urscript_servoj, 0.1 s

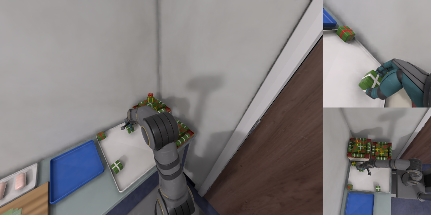R joints 13 17 4 107 13 19 -19, 548 -58 59, 1 0 -100, 100 -3 1, 37, tips 13 15 104, 18 65 105, 3 65 105. Torso joints 432. Base. Camera 7 103 620, 62 -51 -59, -64 -77 0
servoj([0.2343, 0.3010, 0.0646, 1.8677, 0.2227, 0.3328, -0.3355])
rq_move(139)
set_thumb([0.013, 0.015, 0.104])
set_index([0.018, 0.065, 0.105])
set_middle([0.003, 0.065, 0.105])
set_torso([0.432])
set_base([0.000, 0.000, 0.0000])

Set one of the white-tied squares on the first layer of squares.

servoj([0.4215, 0.0950, 0.1331, 2.0713, 0.4072, 0.3815, -0.6046])
rq_move(186)
set_thumb([0.014, 0.032, 0.101])
set_index([0.017, 0.054, 0.103])
set_middle([0.004, 0.058, 0.104])
set_base([0.000, 0.000, 0.0001])
